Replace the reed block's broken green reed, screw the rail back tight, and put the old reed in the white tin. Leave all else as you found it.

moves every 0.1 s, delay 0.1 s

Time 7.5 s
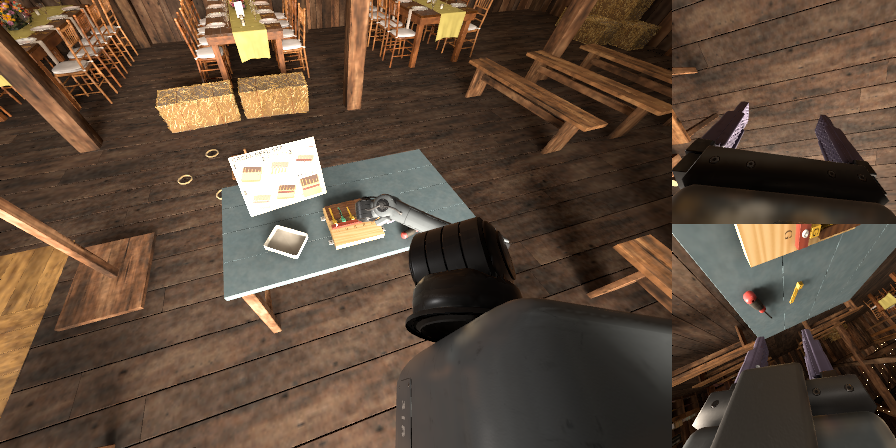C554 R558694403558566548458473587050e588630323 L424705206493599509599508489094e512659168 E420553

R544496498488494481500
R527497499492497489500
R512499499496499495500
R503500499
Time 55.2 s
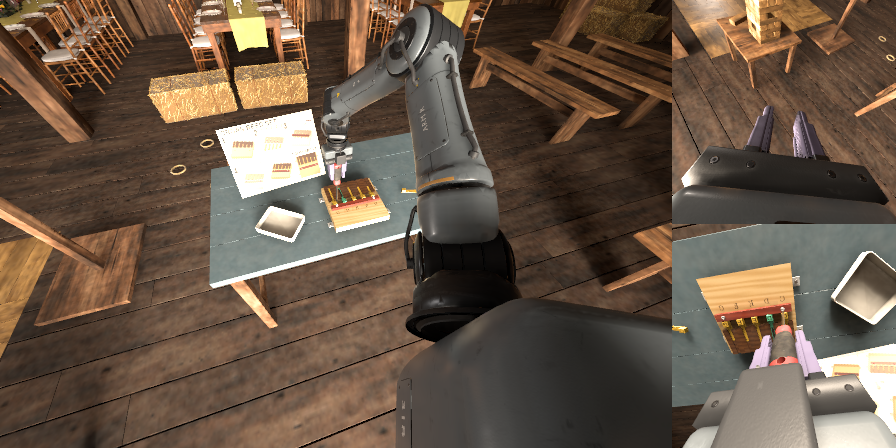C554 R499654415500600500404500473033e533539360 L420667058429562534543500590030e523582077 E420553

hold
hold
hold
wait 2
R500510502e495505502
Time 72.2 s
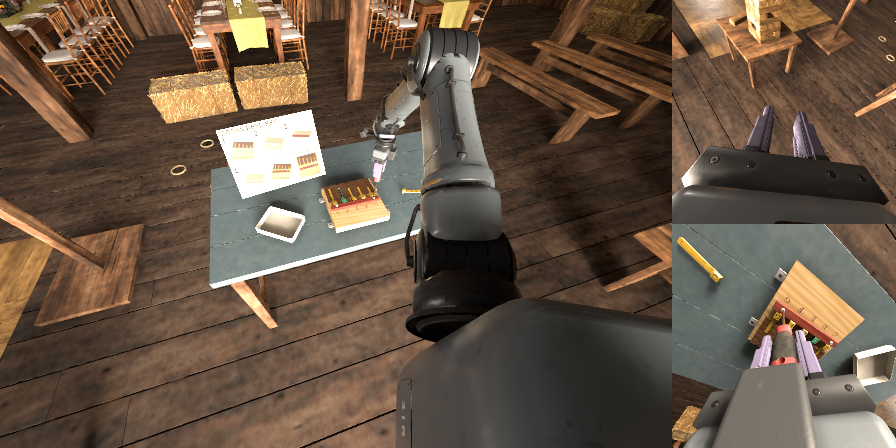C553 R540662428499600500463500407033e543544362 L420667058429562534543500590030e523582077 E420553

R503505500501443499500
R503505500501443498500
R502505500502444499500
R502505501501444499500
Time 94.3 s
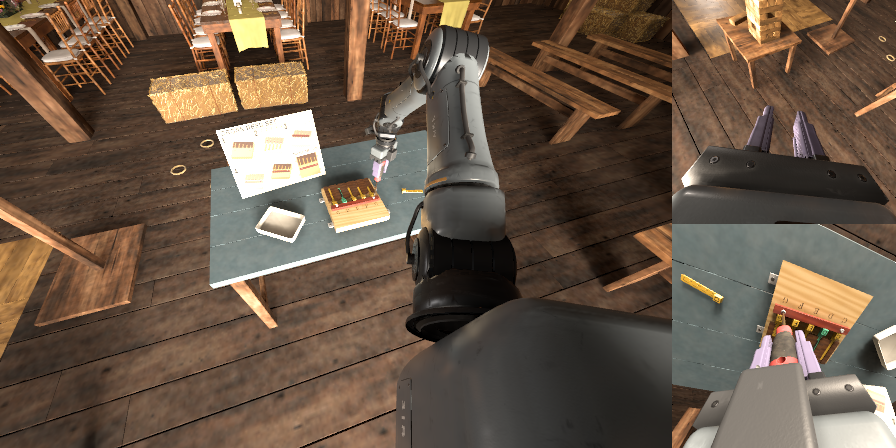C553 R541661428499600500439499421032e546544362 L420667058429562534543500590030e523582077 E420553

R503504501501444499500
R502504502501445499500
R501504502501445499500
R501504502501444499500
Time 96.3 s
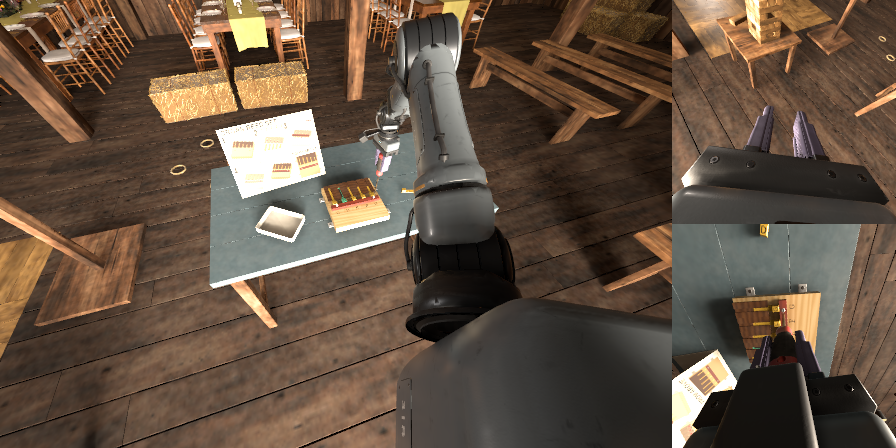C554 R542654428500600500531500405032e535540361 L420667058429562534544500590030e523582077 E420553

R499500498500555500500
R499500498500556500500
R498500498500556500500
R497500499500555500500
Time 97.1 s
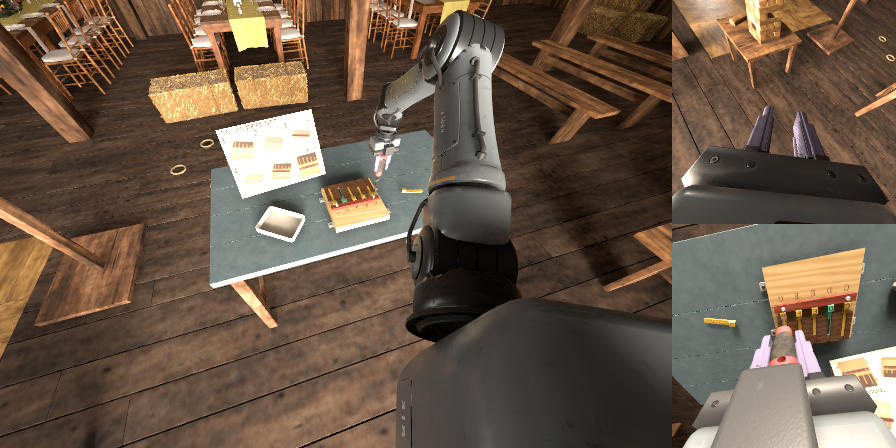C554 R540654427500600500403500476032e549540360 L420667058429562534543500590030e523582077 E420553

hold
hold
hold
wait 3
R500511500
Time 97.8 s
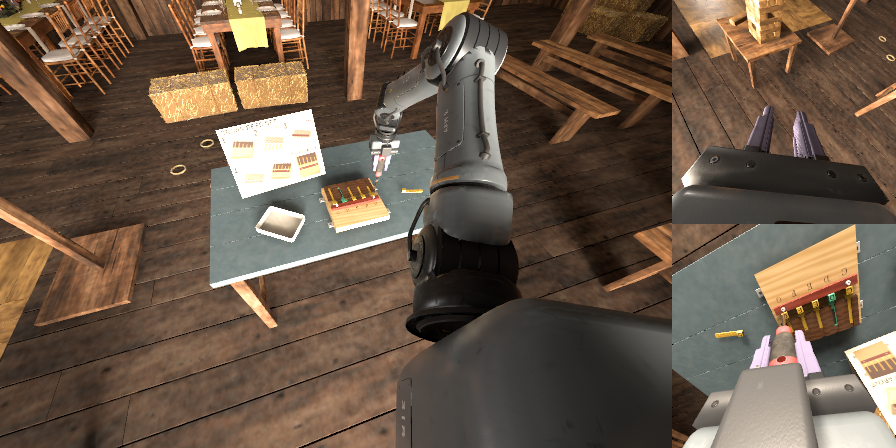C554 R540654427500600500400500491032e551541360 L420667058429562534543500590030e523582077 E420553

R500521500499498500500
R500520499
R500512500500495500500
R501506500501478500500
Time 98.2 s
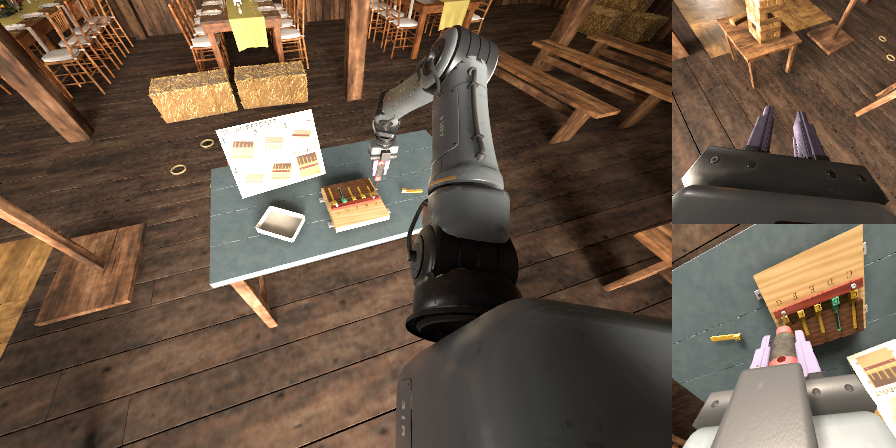C554 R540661427500600499401500490032e550546362 L420667058429562534543500590030e523582077 E420553

R502506499501460500500
R503506498500452500500
R503506498500451500500
R503506499500451499500
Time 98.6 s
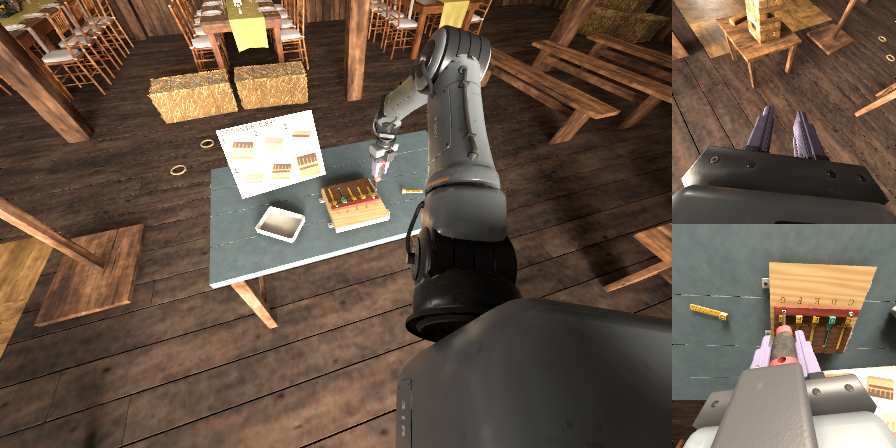C553 R541661428500600500418500443032e547544362 L420667058429562534543500590030e523582077 E420553

R503506499500451499500
R503506499500451499500
R503506500501452499500
R502506500501460499500
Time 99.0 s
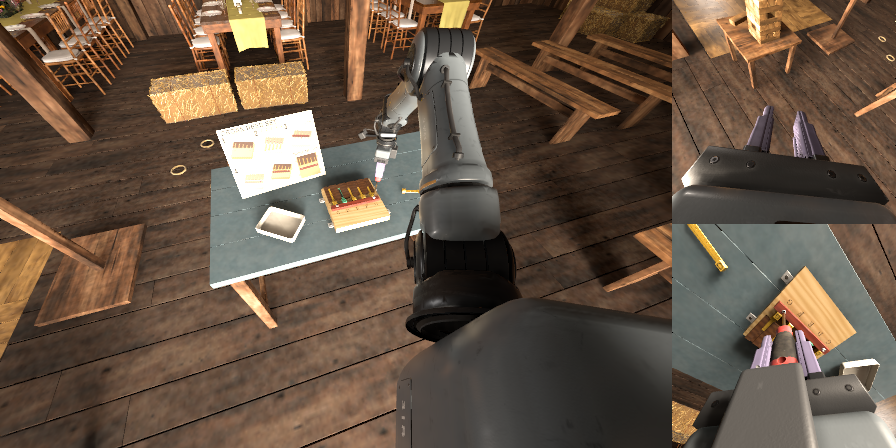C553 R541661428499600499478499402032e541544362 L420667058429562534543500590030e523582077 E420553

R502506499501470499500
R502506499501484499500
R502506498500495499500
R501506498
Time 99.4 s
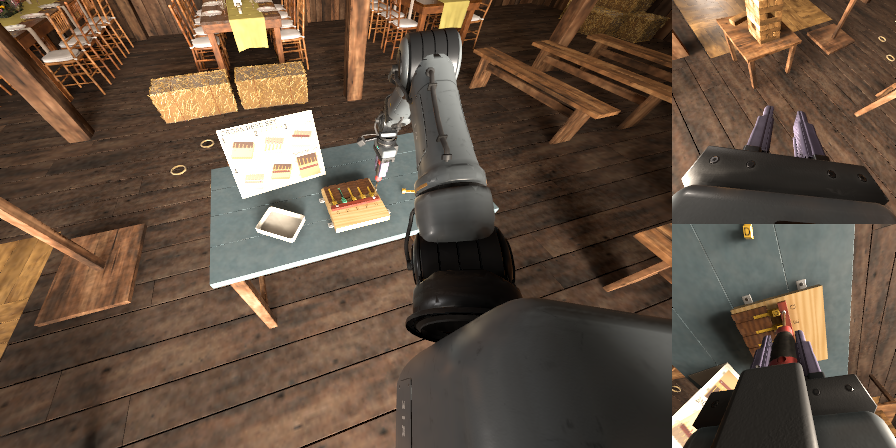C553 R541661429500600500523500403032e537545363 L420667058429562534543500590030e523582077 E420553

hold
R501505498501504500500
R501505497501524500500
R500504496500545499500
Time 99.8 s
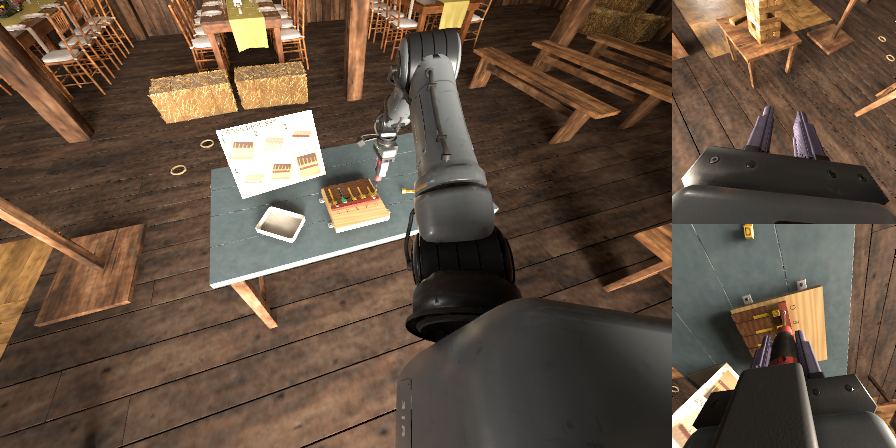C553 R542661429500600500522500402032e537545363 L420667058429562534543500590030e523582077 E420553

R499504496500555499500
R499504496500557500500
R499504496500557500500
R498504497500557500500
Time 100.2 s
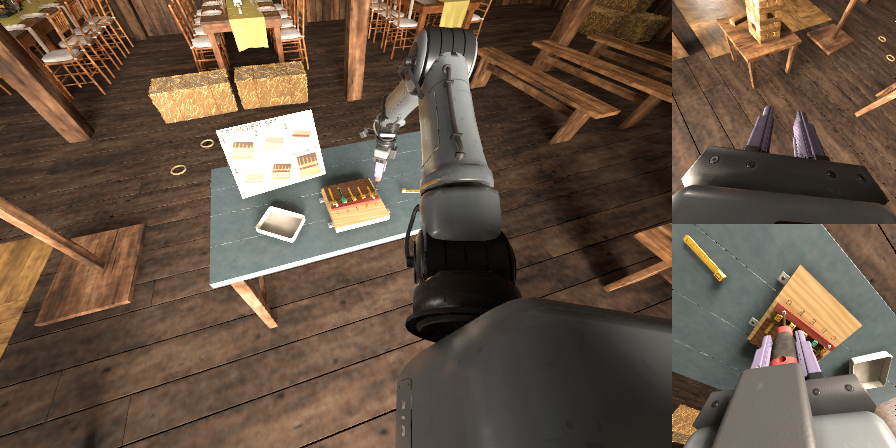C554 R541661428500600500449500414032e543544362 L420667058429562534543500590030e523582077 E420553

R497504498500557500500
R497504498500557500500
R497504499501557500500
R497504500501557500500
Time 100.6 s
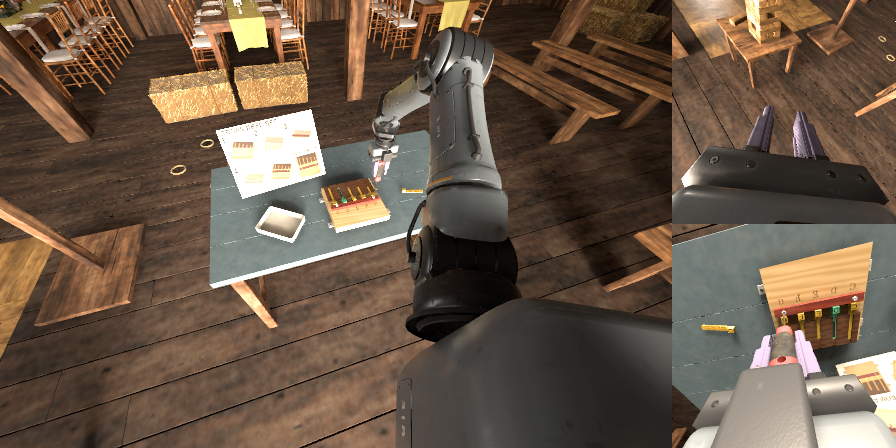C554 R540661427500600499401500483032e549546362 L420667058429562534543500590030e523582077 E420553

R497504501500557500500
R497504501500557500500
R498504501501557500500
R499504502501557500500
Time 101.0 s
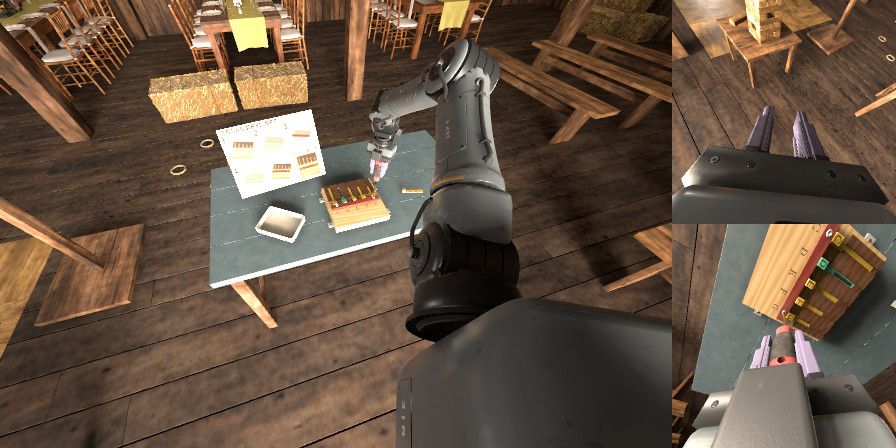C554 R539661428501600499423501564032e554550363 L420667058429562534543500590030e523582077 E420553

R499504503501557500500
R500504503501557500500
R501503503501556500500
R501503502501556500500
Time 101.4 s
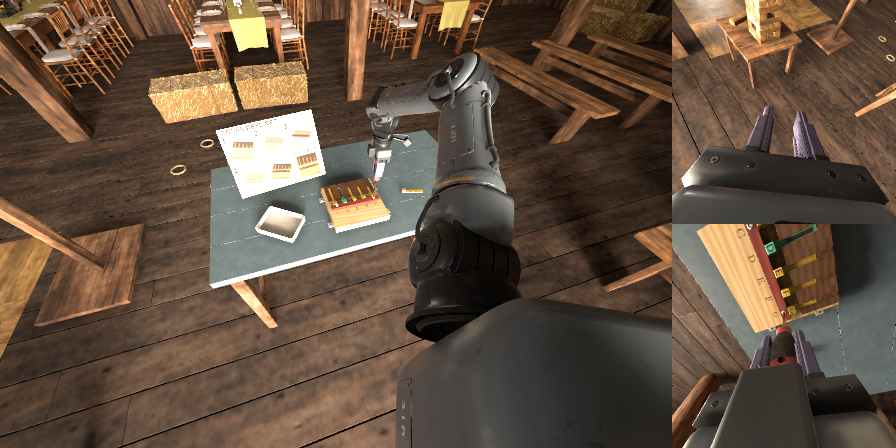C554 R539661429500600499499501600032e558556364 L420667058429562534543500590030e523582077 E420553

R501503502501557500500
R502503502501557500500
R502503502501557500500
R503503501500557499500
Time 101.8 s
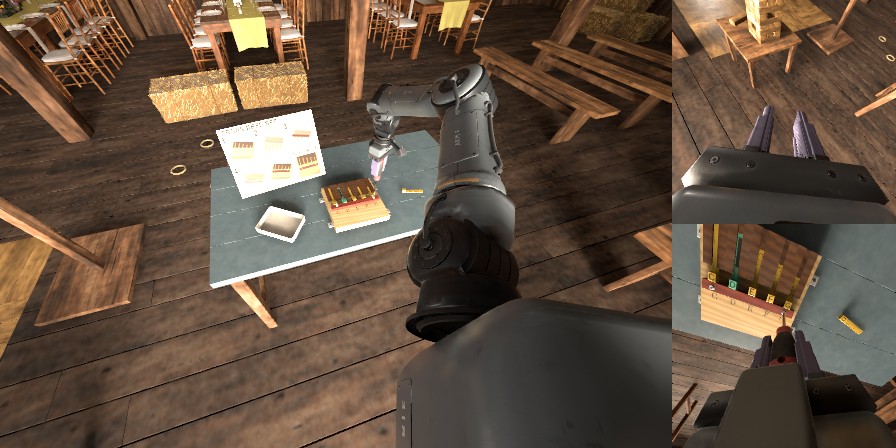C554 R540661430500600499575501566032e560560364 L420667058429562534543500590030e523582077 E420553

R503503500500557499500
R503503499501557499500
R503503498501557500500
R503503498500553500500
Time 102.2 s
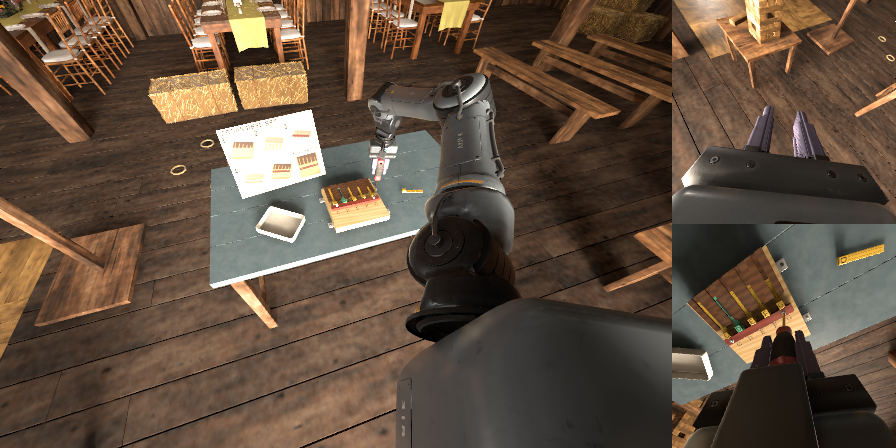C554 R541661430500600500599500486032e562564364 L420667058429562534543500590030e523582077 E420553

R501503498500536500500
R500503499500519499500
R500503499500511500500e502507500
R500502499500509500500e504512500
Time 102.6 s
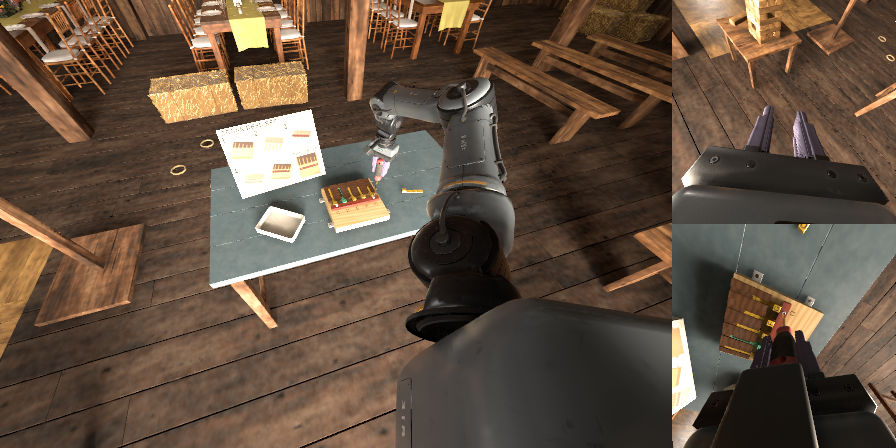C554 R541661429500600500576500436032e564565364 L420667058429562534543500590030e523582077 E420553

R500502499501509500500e507515499
R500502499501509500500e505517498
R501502500500509500500e503519500
R501501500500509500500e502519499
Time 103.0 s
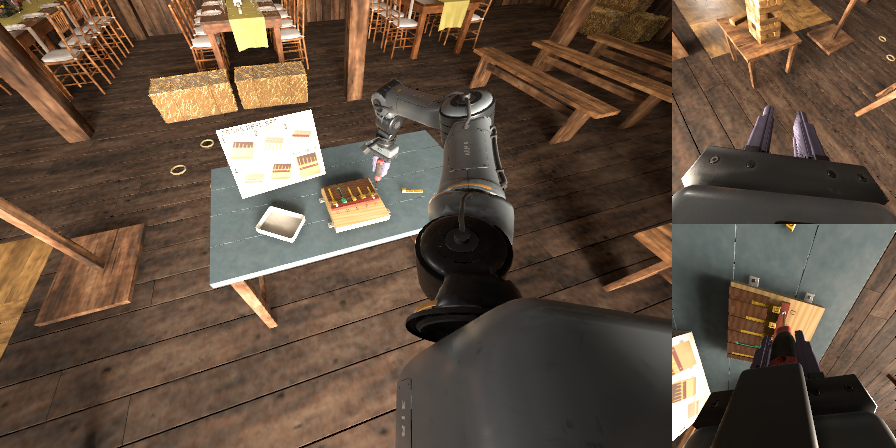C554 R542662429500600500567500426032e566571363 L420667058429562534543500590030e523582077 E420553

R500501500501508500500e504521498
R500502500500506501500
R500502500500504501500e501507500
R500502500e502506499
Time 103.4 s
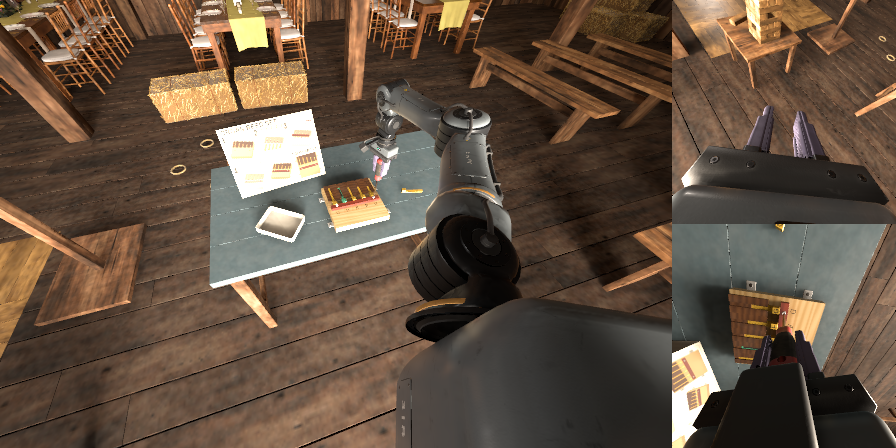C554 R542662429500600500558499418032e566578363 L420667058429562534543500590030e523582077 E420553

hold
hold
hold
hold
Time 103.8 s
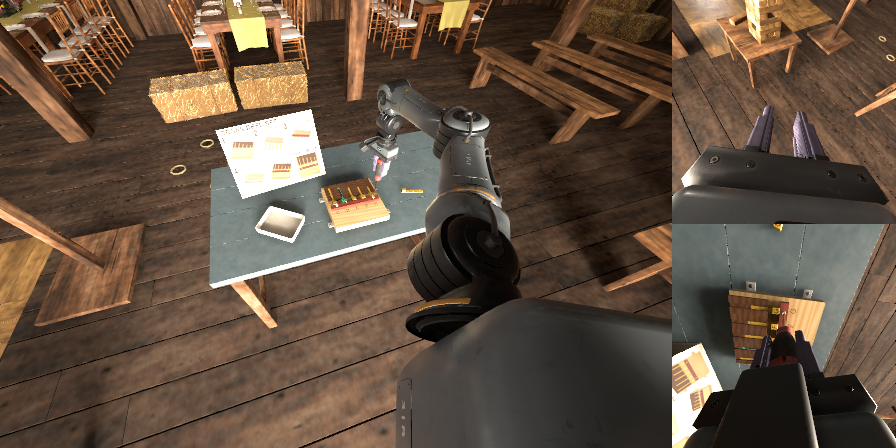C554 R542662429500600499557500418032e566580363 L420667058429562534543500590030e523582077 E420553

R499504501501487500500e501493500
R499506501501472500500e500489501
R498507501501459500500
R497507501501449500500
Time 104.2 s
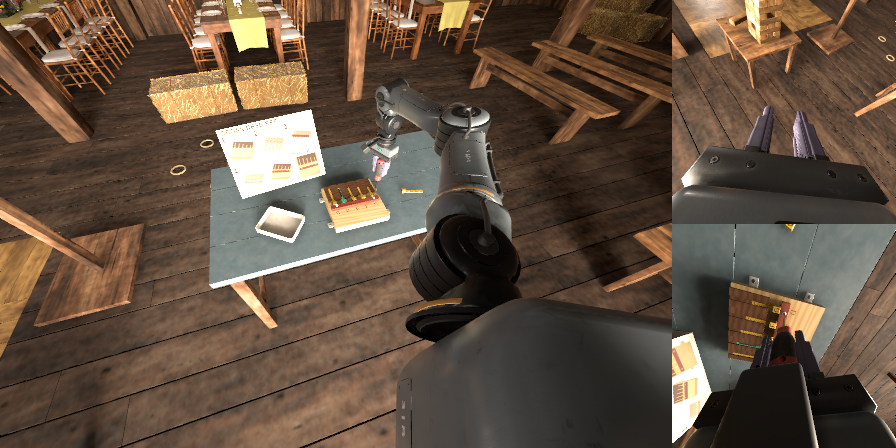C553 R542662429500600499572500431032e566577363 L420668058429562534543500590030e523582077 E420553

R497507500501444500500
R497507499501443500500
R496507499501443500500
R496507498501443500500
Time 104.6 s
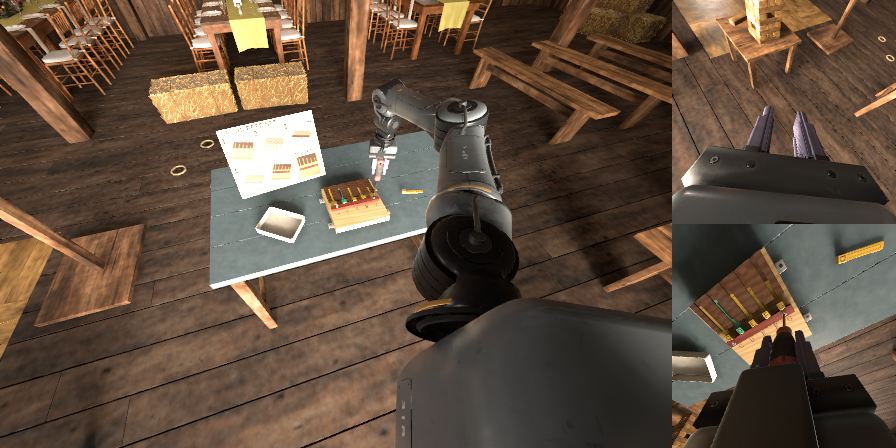C553 R540662430500600500600500504032e564575364 L420668058429562534543500590030e523582077 E420553

R497507497501443500500
R497507496501443500500e503498500
R498507496501443500500e503499499
R499507496501443500500
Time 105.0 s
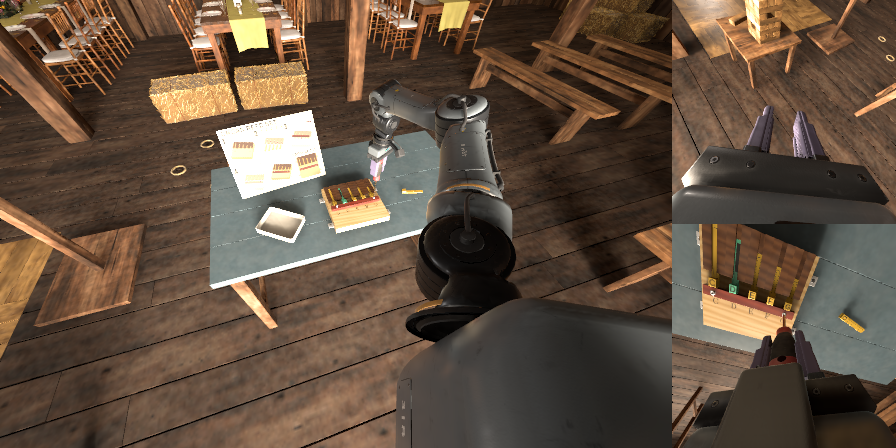C553 R539662430500600500563501578032e564573364 L420668058429562534543500590030e523582077 E420553

R499507495501443500500
R500507495502443499500
R501507495502443499500
R502507496501443500500
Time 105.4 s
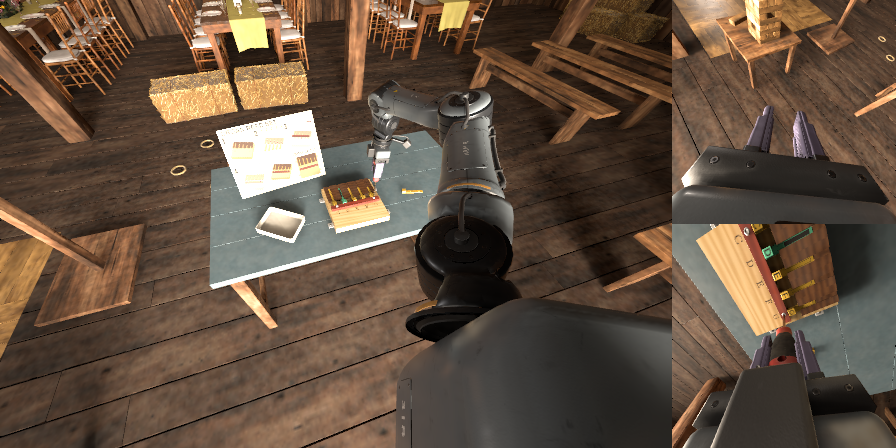C553 R538662428499600500482500598032e565570363 L420668058429562534543500590030e523582077 E420553

R502507497501443499500e503495499
R502507497502443499500e502497499
R503507497502443500500
R503507498501443500500
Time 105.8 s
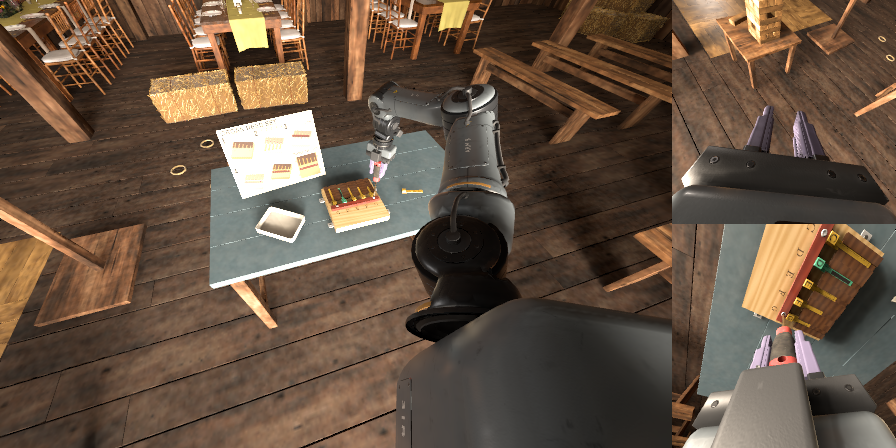C553 R539662427500600499414500551032e566567363 L420668058429562534543500590030e523582077 E420553

R503507498501443500500
R503507498501443500500
R503507499501443500500
R502507500501443499500
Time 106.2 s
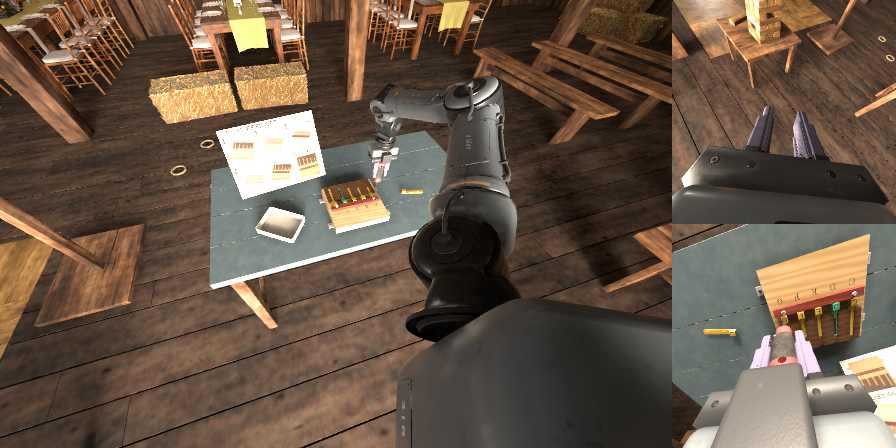C553 R541662427499600500405499469032e566563362 L420668058429562534544500590030e522582077 E420553

R502507500500443499500e494497501
R502507500500443499500e494497501
R502507501501443499500e492496502
R501505501501447499500e493494501
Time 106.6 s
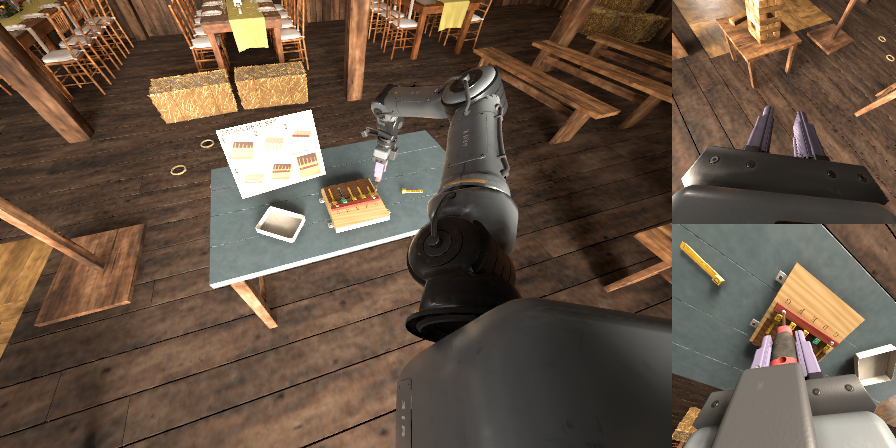C553 R542661428499600500462500408032e564560362 L420667058429562534543500590030e523582077 E420553

R500497500501466499500
R500488499501491499500
R500484499500518499500
R500486499499538500500
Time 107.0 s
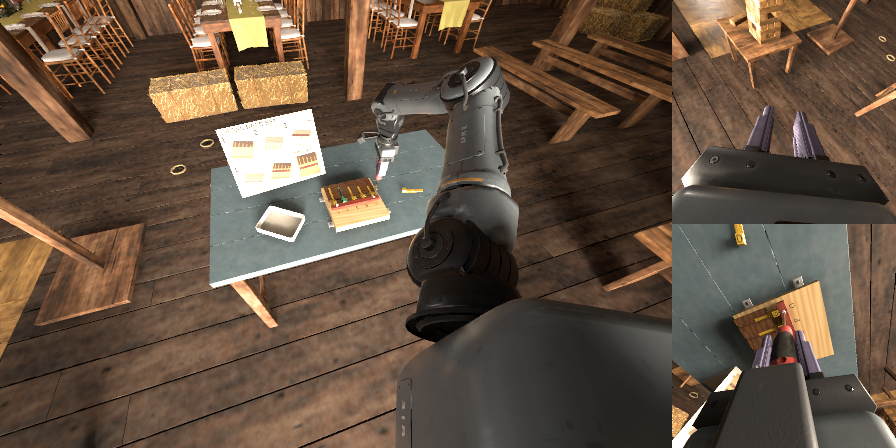C554 R542659428500600501510501400032e563556362 L420667058429562534543500590030e523582078 E420553

R499494497499546500500
R498499497500547500500
R497500497500547500500
R498500498500547500500e506510500
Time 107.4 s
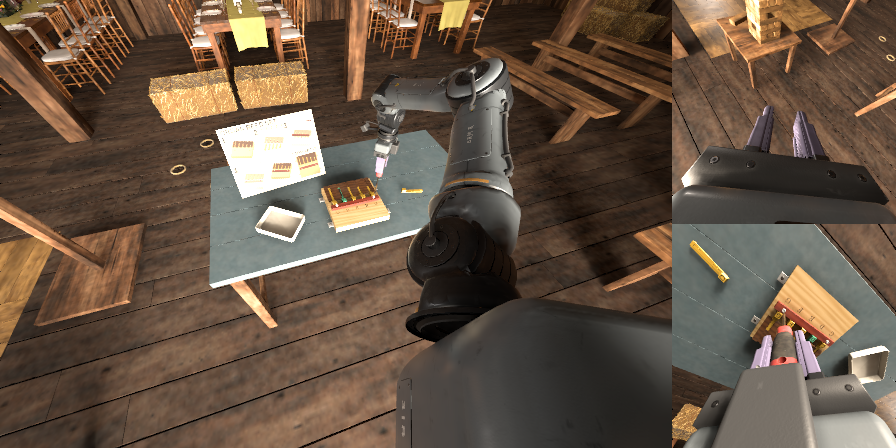C554 R541655427500600500448500415032e566557362 L420667058429562534543500590030e523582077 E420553

R497500499500547500500
R497500499500546500500
R498500500500539500500
R498500500500528500500
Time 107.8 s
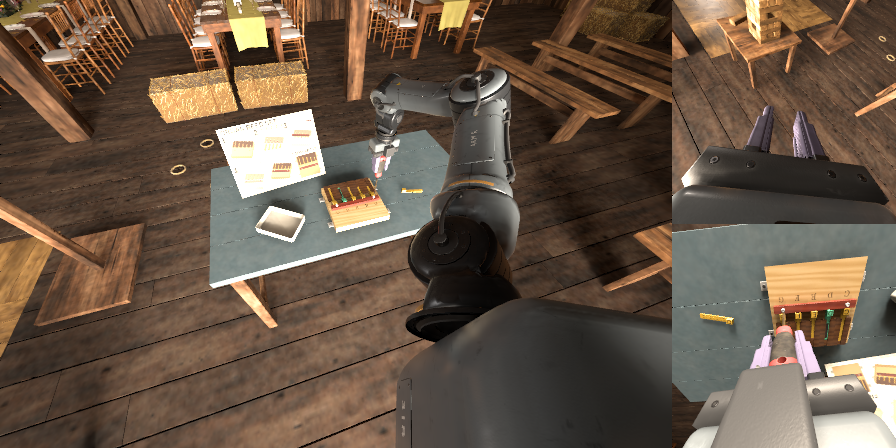C554 R540655426500600500405500470032e567561362 L420667058429562534543500590030e523582077 E420553

R499500500500515500500
R500500500500505500500
hold
hold
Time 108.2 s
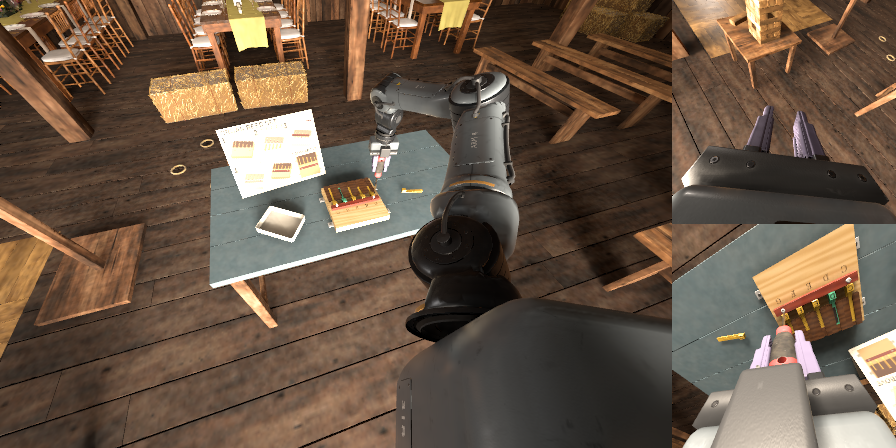C554 R540656426500600500400500497032e568562362 L420667058429562534543500590030e523582077 E420553

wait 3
R501506501500498500500
R501512502500496500500
R501512502500496500500
R501508501500496500500
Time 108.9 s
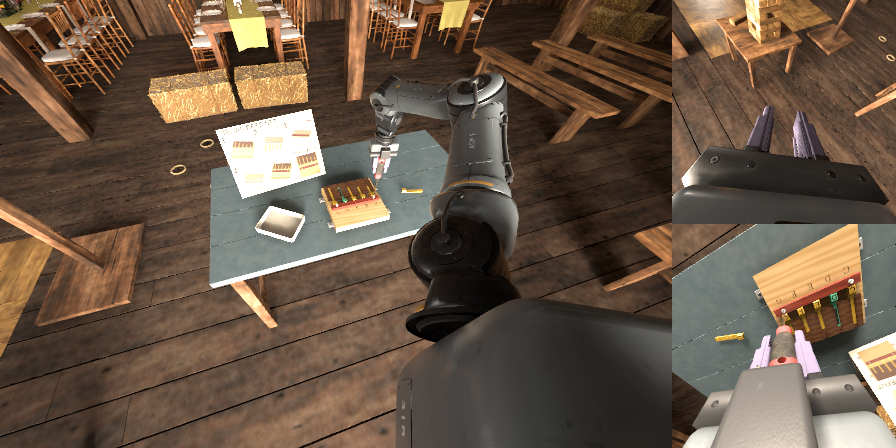C554 R540658427500600500400500494032e567563362 L420667058429562534543500590030e523582077 E420553

R500507500500496500500
R500508500500494500500
R501506500500474500500
R501505500500453500500e499498500
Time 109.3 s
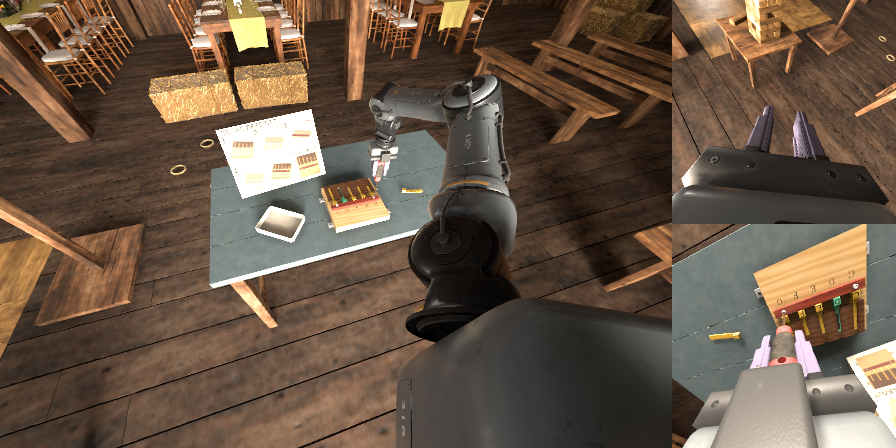C554 R541661427500600500401500487032e566563363 L420667058429562534543500590030e523582077 E420553

R501505500501444500500
R501505500501442500500
R501505500501441500500
R501505501501443500500
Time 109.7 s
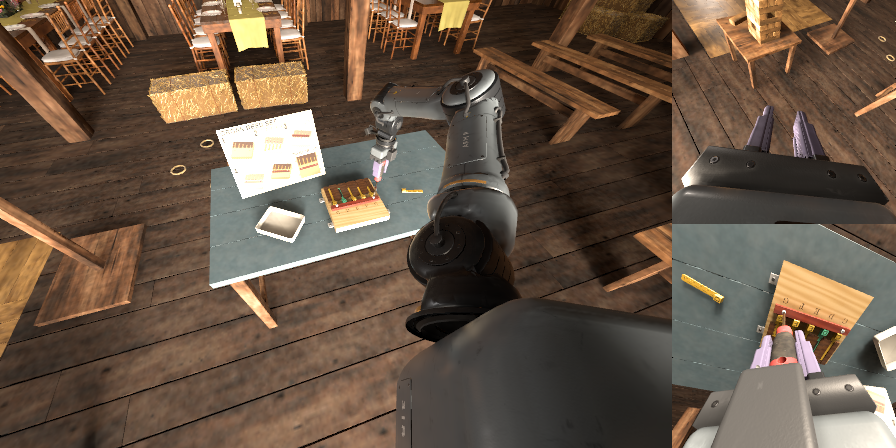C553 R541661428500600500439500421032e564561363 L420667058429562534543500590030e523582077 E420553

R500505501500452500500
R500505500500464499500
R500505499501480499500e499502501
Re503504500
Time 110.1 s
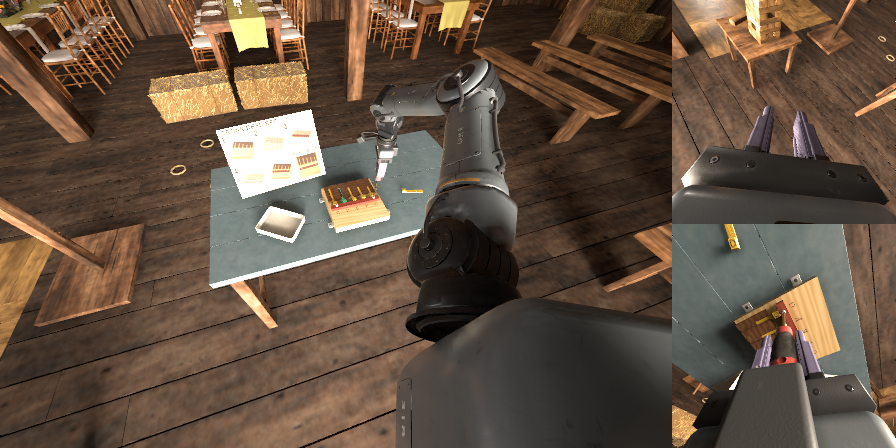C553 R542661428500600500506500400032e562558363 L420667058429562534543500590030e523582077 E420553

R500505499500499500500
R500505499
hold
R499504498
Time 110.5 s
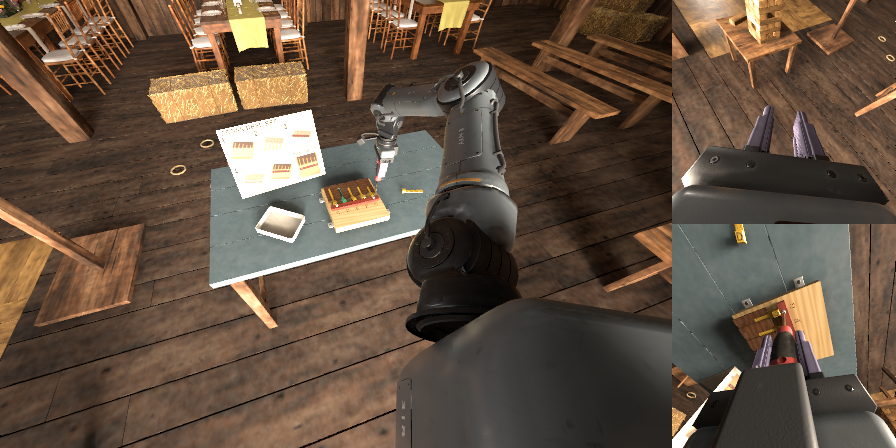C553 R542661428499600500512500401032e562558363 L420667058429562534543500590030e523582077 E420553

R499499498
R500492498501500500500
R500482497504500500500
R500477493508499500500
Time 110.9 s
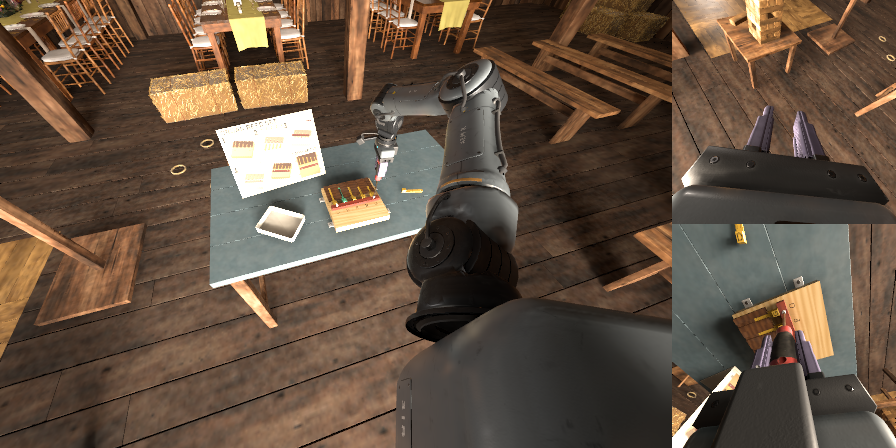C554 R542660428500600501512501401032e563557363 L420667058429562534543500590030e523582078 E420553

R500484486515497499500e535474478
R500495479522497499500e541478473
R500499474526497499500e538481472
R499498471529496498500e530483474
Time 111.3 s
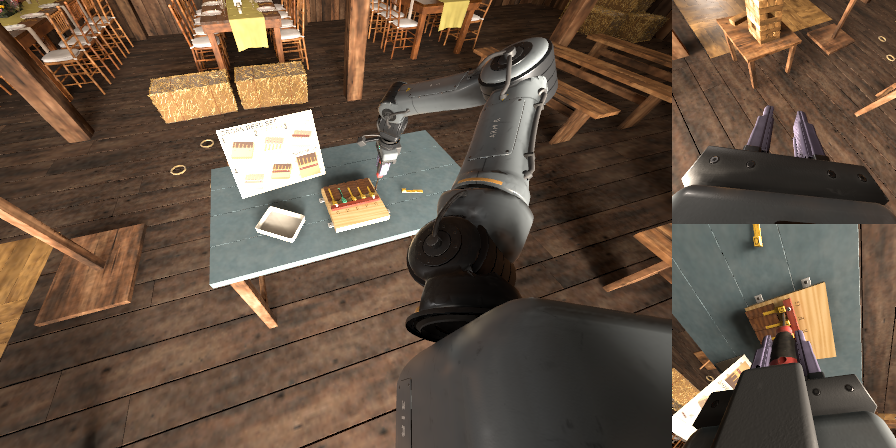C554 R542654422501597523515523404032e577547354 L420667058429562534543500590030e523582077 E420553

R498496470531496498500e521488479
R498496469530496498500e513494487
R499495474525497498500e506497494
R500496482518499498500e501501500
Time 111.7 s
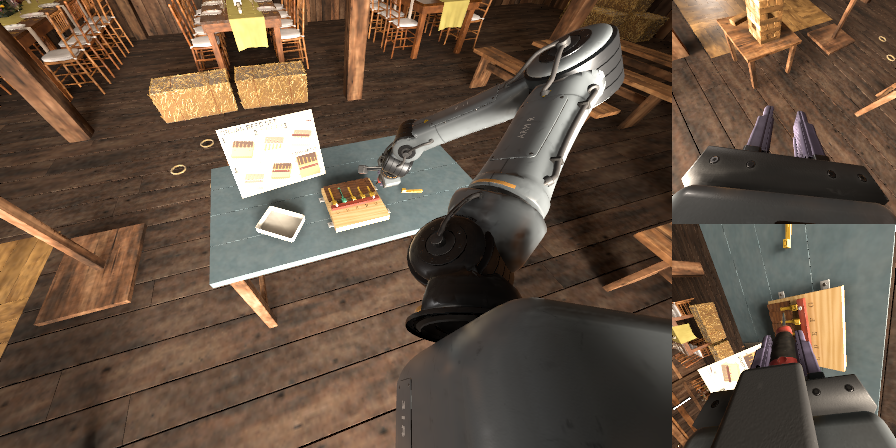C554 R541652409501577564522562425032e587541345 L420667058429562534543500590030e523582077 E420553

R500498491510499498500
R500499497504500499500
R501500500501500500500
R500500501
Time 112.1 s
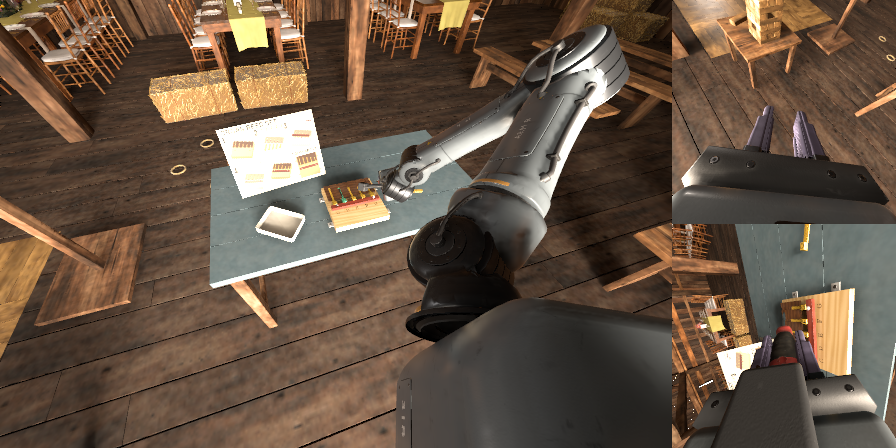C554 R541651404502565576524574437032e587542345 L420667058429562534543500590030e523582077 E420553

hold
hold
hold
B500500498
B500500493
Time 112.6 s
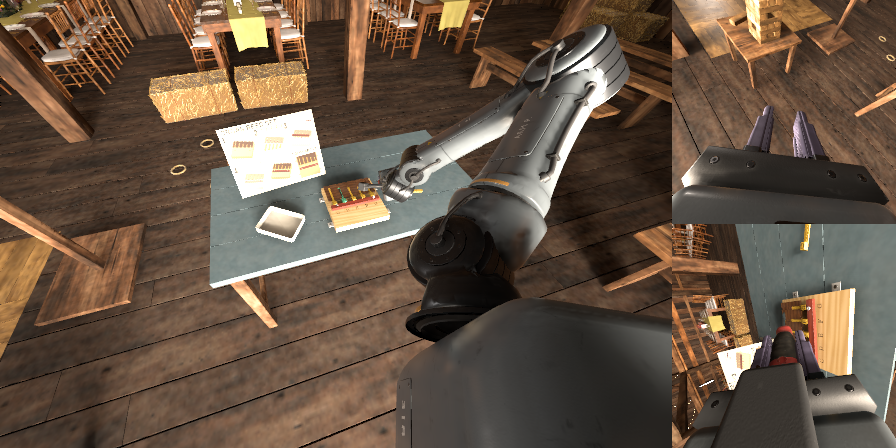C554 R541651404502565576524574437032e587541345 L420667058429562534543500590030e523582077 E420553

B500500488
B500500484
B500500479
B500500474
